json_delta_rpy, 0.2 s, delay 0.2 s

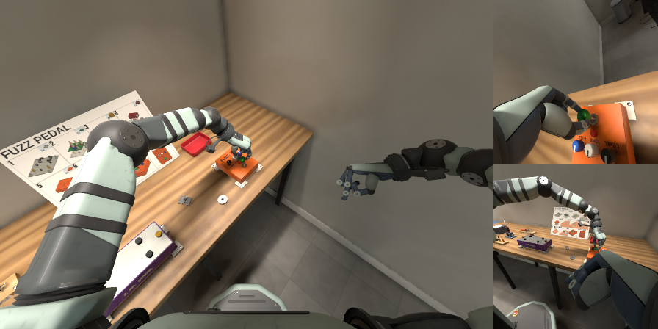R 356 -243 232, -55 50 -67, 67 74 0, 0, tips 18 37 67, 15 37 104, 5 36 62, -8 34 56. L 595 15 98, -1 -1 -100, -1 100 -1, 9, tips 13 -24 104, 13 -55 105, 5 -37 53, -9 -36 47. Base. Head 0 52. Camera 130 -3 645, 62 0 -79, 0 -100 0

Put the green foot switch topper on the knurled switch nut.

{"right": {"position": {"x": 0.1, "y": 0.4, "z": 0.0}}, "left": {"position": {"x": 0.1, "y": 0.1, "z": -0.6}, "grip": 0.00}}
